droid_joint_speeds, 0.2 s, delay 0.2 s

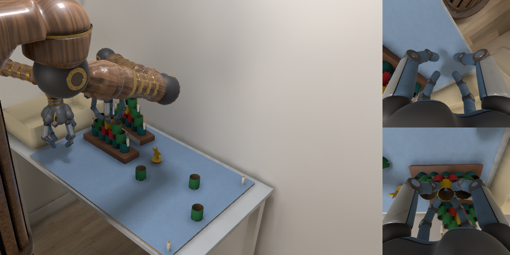R joints 0 66 -88 84 65 -89 40, 578 208 177, 1 0 -100, 72 69 0, 41, tips 0 -32 178, 30 -1 178, 0 29 178, -30 -1 178. L joints 82 66 -129 139 45 -86 75, 357 267 122, 0 0 -100, -99 -13 0, 56, tips 0 38 179, 38 0 179, 0 -38 179, -37 0 178. Torso joints 448. Base. Camera -380 -985 1021, 69 52 -50, 63 -77 7

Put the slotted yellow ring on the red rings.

[0.00, -0.02, -0.01, 0.00, -0.02, 0.01, 0.00, 0.76, 0.000, -0.009, -0.003, 0.009, -0.003, -0.003, -0.001, 0.009, -0.003, -0.013, -0.004, -0.002, 0.00, 0.00, 0.00, 0.00, 0.00, 0.00, 0.00, 0.72, 0.000, 0.000, 0.000, 0.000, 0.000, 0.000, 0.000, 0.000, 0.000, 0.000, 0.000, 0.000, 0.000, 0.000, 0.000, 0.00]
